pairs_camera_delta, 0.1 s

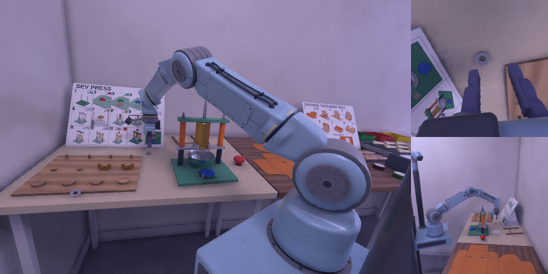R -246 19 836, -9 95 29, 23 30 -93, 35. Base. Camera 351, 10 -95 -30

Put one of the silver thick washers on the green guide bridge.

position x=-9 y=+12 z=+13 rotation rx=+0.1 ry=-0.3 rz=+0.9 | base forward=+0 left=+0 turn_left=+0.0
